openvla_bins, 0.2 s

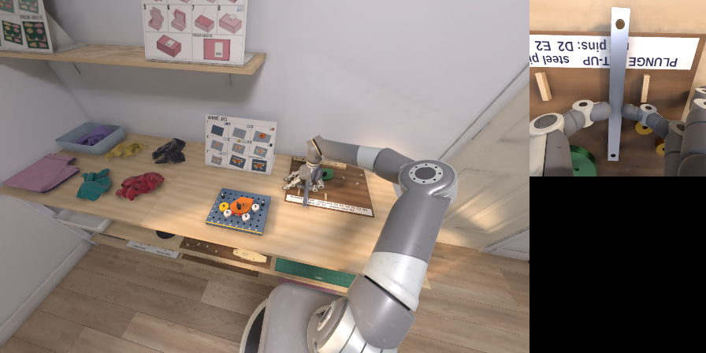R 226 66 959, 0 69 72, -97 -18 18, 13, tips 0 -21 158, 30 117 164, 0 14 160, -30 121 160. Base. Camera 758, 0 -69 -72

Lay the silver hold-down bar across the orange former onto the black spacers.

128 125 125 128 128 128 0 128 130 127 128 125 131 128 126 127 128 124 131 128 128 128
